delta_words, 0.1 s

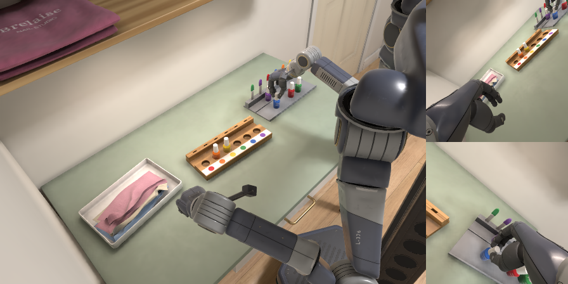R 195 821 1087, 0 100 0, -68 -1 73, 8, tips 15 35 124, 23 58 126, 6 58 125, -10 40 60, -21 40 55. L -92 737 475, -4 100 7, 47 9 -88, 21, tips 15 -28 124, 23 -65 125, 6 -65 125, -10 -40 66, -21 -39 59. Base. Camera 895, -6 70 71, 100 8 0

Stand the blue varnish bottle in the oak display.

R up 8 near 1 close 8t501515495i498492497m500491496r500501497l500500499 L open 1t500500500i500499500m500499500r500500500l501500499 B500500500
